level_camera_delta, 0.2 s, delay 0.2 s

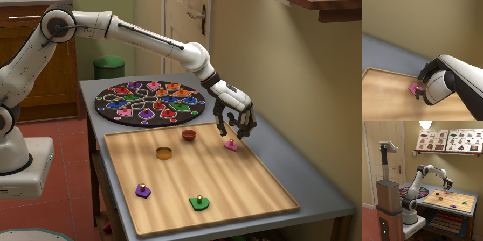R 188 724 1431, 0 100 0, 99 0 -10, 33, tips 21 39 176, 34 94 178, 8 94 178, -14 58 94, -30 55 85. Base. Camera 789, 1 43 90, 100 -2 0

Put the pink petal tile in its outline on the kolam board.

R500503501500500500497t500502500i500497500m500498500r500500500l500500500 B500500500
